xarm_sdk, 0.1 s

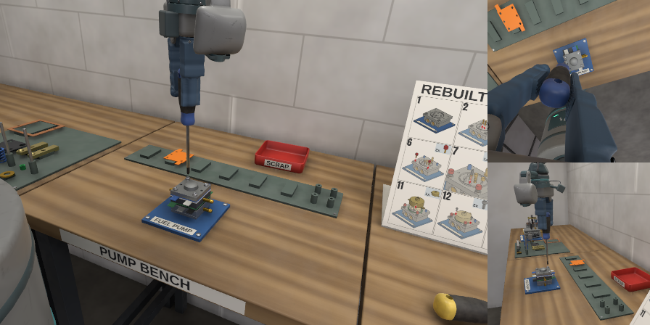R 431 -139 225, 0 1 -100, -61 -79 -1, 31. Base. Camera -52 -417 372, 85 30 -43, 36 -93 7
arm.set_servo_cartesian([430.9, -138.7, 225.3, -179.4, 0.3, -37.4])
arm.set_gripper_position(290)
base.move(0.0, 0.0, 0.0)

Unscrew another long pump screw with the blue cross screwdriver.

arm.set_servo_cartesian([423.0, -137.8, 226.2, -179.5, 0.9, -65.4])
arm.set_gripper_position(0)
base.move(0.0, 0.1, 0.0)
